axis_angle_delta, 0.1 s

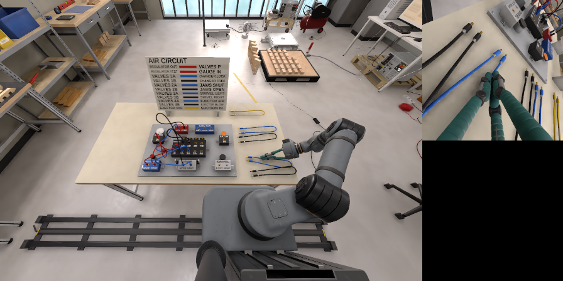R 416 -171 7, 5 76 -65, 4 64 76, 5. Base. Head 0 57. Camera 10 169 841, 54 0 -84, 0 -100 0

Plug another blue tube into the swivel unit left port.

gripper: 0.0
base: 0.0 0.0 0.0
